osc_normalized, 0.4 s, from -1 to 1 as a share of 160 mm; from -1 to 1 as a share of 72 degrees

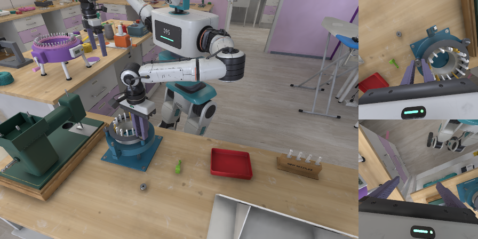R 375 -332 303, 0 0 -100, 0 100 0, 128. L 496 265 161, 0 0 -100, 29 -96 0, 22. Base. Camera 744 759 685, -52 -57 -64, -75 66 2

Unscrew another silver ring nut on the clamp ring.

[0.000, 0.000, 0.000, 0.000, 0.000, 0.000, -1.00, 0.001, -0.002, 0.000, 0.000, 0.000, 0.608, 1.00, 0.000, 0.000, 0.000]
